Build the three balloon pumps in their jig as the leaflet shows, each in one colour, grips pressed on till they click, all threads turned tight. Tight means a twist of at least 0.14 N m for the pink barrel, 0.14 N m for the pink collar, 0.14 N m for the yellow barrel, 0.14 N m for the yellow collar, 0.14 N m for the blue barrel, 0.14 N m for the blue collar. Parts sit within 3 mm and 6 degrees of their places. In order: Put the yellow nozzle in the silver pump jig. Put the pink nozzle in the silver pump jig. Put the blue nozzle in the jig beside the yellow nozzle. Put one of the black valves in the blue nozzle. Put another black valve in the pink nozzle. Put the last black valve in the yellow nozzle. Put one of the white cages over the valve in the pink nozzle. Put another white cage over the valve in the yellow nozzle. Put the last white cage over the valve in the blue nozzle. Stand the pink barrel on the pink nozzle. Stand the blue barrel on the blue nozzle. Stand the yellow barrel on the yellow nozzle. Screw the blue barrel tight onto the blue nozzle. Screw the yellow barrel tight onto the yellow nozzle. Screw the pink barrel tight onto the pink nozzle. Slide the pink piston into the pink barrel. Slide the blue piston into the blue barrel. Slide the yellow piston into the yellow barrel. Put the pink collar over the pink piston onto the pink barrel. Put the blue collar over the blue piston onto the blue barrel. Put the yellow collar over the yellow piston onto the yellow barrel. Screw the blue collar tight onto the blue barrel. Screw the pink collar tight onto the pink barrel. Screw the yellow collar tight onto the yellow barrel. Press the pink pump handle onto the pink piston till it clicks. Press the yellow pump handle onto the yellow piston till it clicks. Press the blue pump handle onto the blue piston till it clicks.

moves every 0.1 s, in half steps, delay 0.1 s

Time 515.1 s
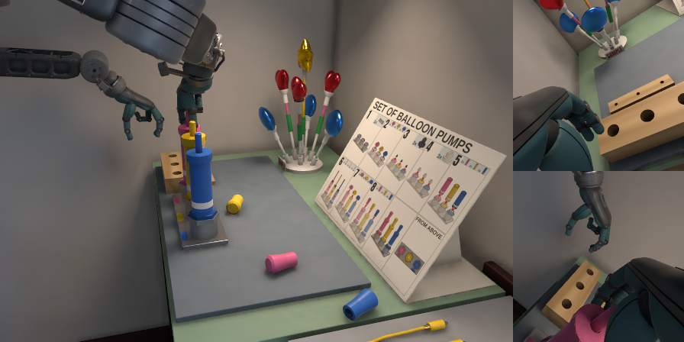C523 R460582507500600501470499595044t515516624i524576625m506575625r490543556e467511398 L417601558500600500410500457061t515491625i523416626m506415626r490460566e310535523

R499500502502500501500
R499502502
hold
hold
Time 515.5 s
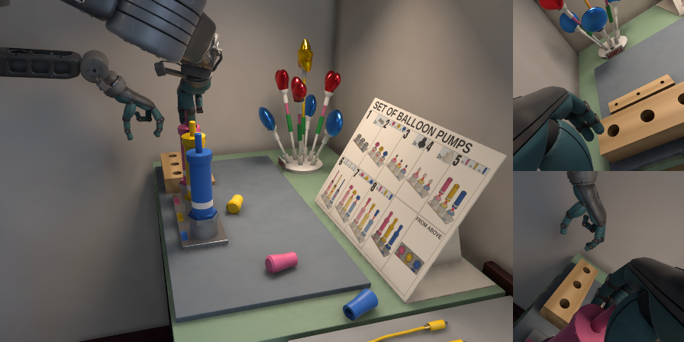C523 R459582507500600501471500596044t515516624i524576625m506575626r490543556e467511398 L417601558500600500410500457061t515491625i523416626m506415626r490460566e310535523

R499500502500498500500t502514498i499493499m500494498
R499500502500494500500t500504500i500498500m500498500
R499500502500482500500t500499500i500501500m500501500
R500500500502466501500t500497500i500503500m500504500
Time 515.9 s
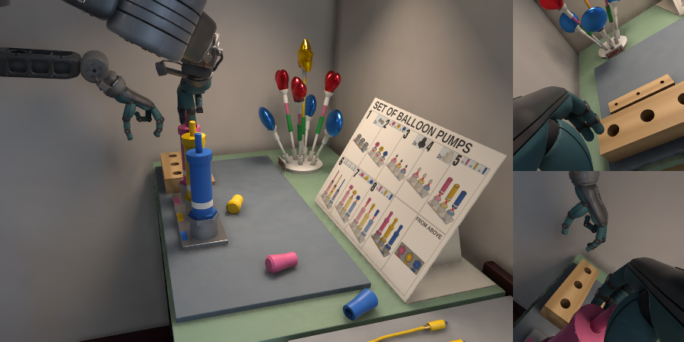C523 R459582507500600500468500595046t515515624i524576625m506575626r490543556e468511399 L417601558500600500410500457061t515491625i523416626m506415626r490460566e310535523

R502500501500442500500t500496500i500505500m500507500
R500500500500422500500t500494500i500507500m500508500r500498505
R499500502500408500500t500496500i500504500m500505500r500499505
R500500500500398500500t500499500r500499505
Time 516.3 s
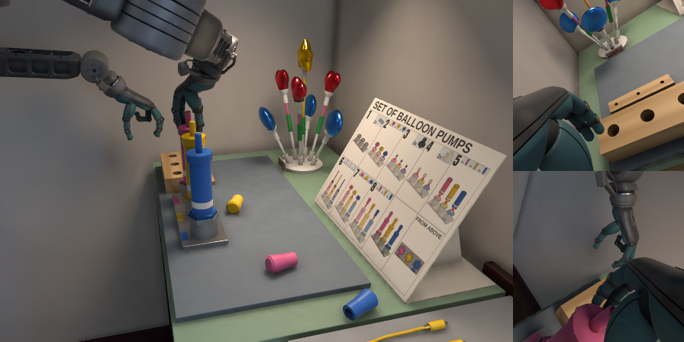C523 R459582507500600501431499573058t515510624i524583625m506583626r490541558e467511405 L417601558500600500410500457061t515491625i523416626m506415626r490460566e310535523

R500500500498390499500t500501500r500499505
R499500502498388499500r500499505e467472622
R499498502498396499500
R501498498499414497500
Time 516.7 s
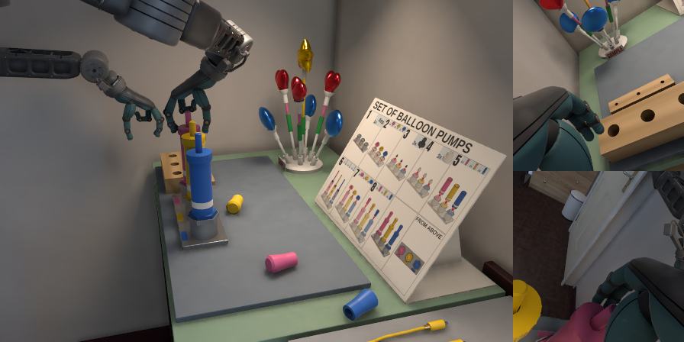C523 R459581508498600501400498498059t515510624i524583625m506584626r490540565e460508431 L417601558500600500410500457061t515491625i523416626m506415626r490460566e310535523

R501500498499440497500
hold
R503500499498492499500
hold
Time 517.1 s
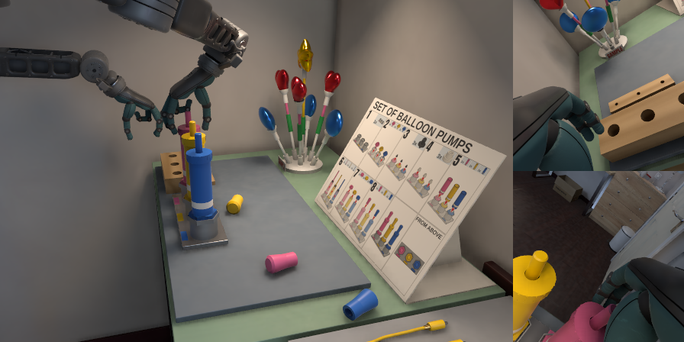C523 R459581508499600501404499472059t515510624i524583625m506584626r490540566e456506439 L417601558500600500410500457061t515491625i523416626m506415626r490460566e310535523

hold
Rt500505500i500495500m500495500
hold
Rt500505500i500495500m500494500
Rt500504500i500495500m500494500
